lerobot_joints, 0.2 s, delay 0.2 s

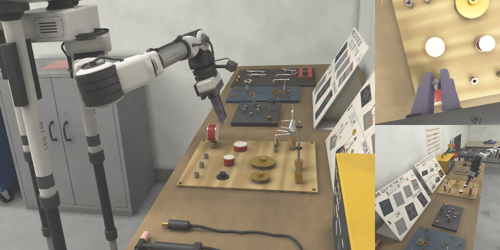R joints 66 94 -80 138 83 -89 -107, 622 21 109, 29 0 -96, 0 -100 0, 11. Torso joints 653. Base. Camera 854 -1147 521, -26 90 -34, 97 25 -8
{"j1.pos": 65.6, "j2.pos": 93.8, "j3.pos": -80.5, "j4.pos": 138.2, "j5.pos": 83.3, "j6.pos": -88.6, "j7.pos": -106.9, "grip.pos": 10, "t1.pos": 652.8, "forward.pos": 0.0, "left.pos": 0.0, "turn_left.pos": 0.0}

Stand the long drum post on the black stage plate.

{"j1.pos": 46.3, "j2.pos": 95.9, "j3.pos": -82.4, "j4.pos": 131.2, "j5.pos": 82.3, "j6.pos": -90.3, "j7.pos": -94.8, "grip.pos": 0, "t1.pos": 651.7, "forward.pos": 0.0, "left.pos": 0.0, "turn_left.pos": 0.0}
